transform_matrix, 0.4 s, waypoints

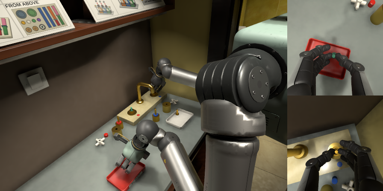R 743 -74 73, 48 1 -88, 9 -100 4, 6, tips 0 -9 144, 23 21 146, 0 14 145, -23 21 146. L 389 358 48, 43 22 -87, 46 -89 0, 5, tips 0 9 144, 23 -21 147, 0 -14 145, -23 -21 147. Base. Camera -93 556 664, 72 -47 -51, -59 -80 -9
right matrix: 0.872 0.087 0.481 0.743 0.094 -0.995 0.009 -0.074 0.480 0.038 -0.877 0.073; gripper: 0.006; thumb: 0.000 -0.009 0.144; index: 0.023 0.021 0.146; middle: 0.000 0.014 0.145; ring: -0.023 0.021 0.146
left matrix: 0.775 0.458 0.435 0.389 0.402 -0.889 0.220 0.358 0.487 0.004 -0.873 0.048; gripper: 0.005; thumb: 0.000 0.009 0.144; index: 0.023 -0.021 0.147; middle: 0.000 -0.014 0.145; ring: -0.023 -0.021 0.147
base: 0.000 0.000 0.000

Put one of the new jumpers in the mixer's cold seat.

right matrix: 0.872 0.087 0.481 0.743 0.095 -0.995 0.009 -0.074 0.480 0.037 -0.877 0.070; gripper: 0.000; thumb: 0.000 -0.005 0.142; middle: 0.000 0.007 0.142
left matrix: 0.775 0.459 0.435 0.389 0.402 -0.889 0.221 0.358 0.487 0.003 -0.873 0.045; gripper: 0.000; thumb: 0.000 0.002 0.141; middle: 0.000 -0.007 0.142
